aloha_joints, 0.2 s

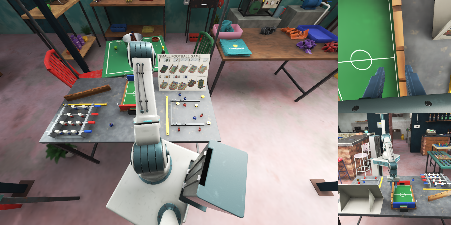R joints 61 58 10 72 -11 51 17, 416 -525 120, 0 0 -100, -91 -41 0, 34. Torso joints 593. Base. Head -67 56. Camera -52 84 812, 22 -51 -83, -92 -39 0
[1.066, 1.011, 0.168, 1.256, -0.187, 0.889, 0.289, 0.31, 0.593, 0.000, 0.000, 0.000, -1.175, 0.979]

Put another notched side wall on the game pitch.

[1.064, 1.012, 0.167, 1.253, -0.188, 0.891, 0.291, 0.31, 0.593, 0.037, 0.000, 0.002, -1.173, 0.978]
